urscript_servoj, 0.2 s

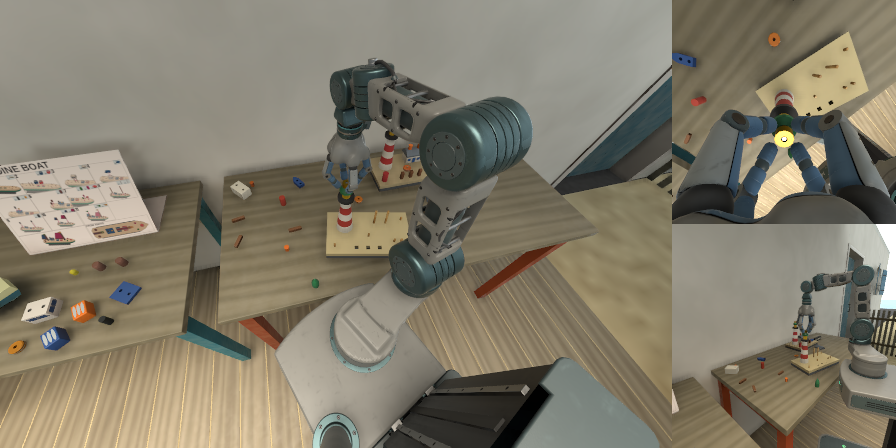R joints 83 -76 -1 107 -1 74 -163, 394 -197 260, 0 1 -100, -93 37 0, 33, tips 0 -26 157, 27 0 158, 0 26 158, -26 0 157. Torso joints 591. Base. Head -35 54. Camera -1 121 753, 48 -34 -81, -58 -82 0
servoj([1.4414, -1.3309, -0.0224, 1.8723, -0.0190, 1.2939, -2.8517])
rq_move(202)
set_thumb([0.000, -0.026, 0.157])
set_index([0.027, 0.000, 0.158])
set_middle([0.000, 0.026, 0.158])
set_ring([-0.026, 0.000, 0.157])
set_torso([0.591])
set_base([0.000, 0.000, 0.0000])
set_head([-0.6157, 0.9479])

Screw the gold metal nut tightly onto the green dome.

servoj([1.4419, -1.3314, -0.0217, 1.8752, -0.0187, 1.2902, -2.8513])
set_index([0.026, 0.000, 0.158])
set_base([0.000, 0.000, -0.0003])
